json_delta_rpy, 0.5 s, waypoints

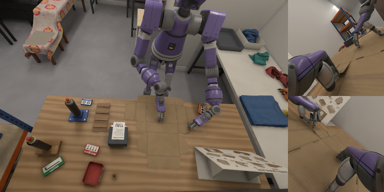R 463 -16 14, 3 1 -100, 96 26 3, 96, tips 14 -13 123, 21 105 124, 3 106 124, -12 107 122. L 551 209 19, 34 -42 -84, -53 66 -54, 0, tips 21 -44 81, 18 -41 122, 6 -43 74, -10 -41 66. Base. Camera 922 -210 937, -54 5 -84, -9 99 12

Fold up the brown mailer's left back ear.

{"right": {"position": {"x": -5.8, "y": -1.5, "z": -18.5}, "rotation": {"roll": -0.5, "pitch": 2.8, "yaw": 0.4}, "thumb": {"thumb_x": 4.2, "thumb_y": 2.1, "thumb_z": 1.1}, "index": {"index_x": 0.0, "index_y": -0.3, "index_z": 0.0}, "middle": {"middle_x": 5.5, "middle_y": 0.1, "middle_z": 2.4}, "ring": {"ring_x": 0.1, "ring_y": 0.0, "ring_z": 0.0}}, "left": {"position": {"x": 0.0, "y": 9.0, "z": 3.1}, "rotation": {"roll": -0.3, "pitch": 0.1, "yaw": -0.3}, "thumb": {"thumb_x": 0.0, "thumb_y": -0.4, "thumb_z": 0.1}, "index": {"index_x": -1.9, "index_y": -12.5, "index_z": 4.6}, "middle": {"middle_x": 0.2, "middle_y": 0.0, "middle_z": 0.4}, "ring": {"ring_x": 0.0, "ring_y": 0.0, "ring_z": -0.1}}, "base": {"forward": 0.1, "left": -0.1, "turn_left": 0.0}}
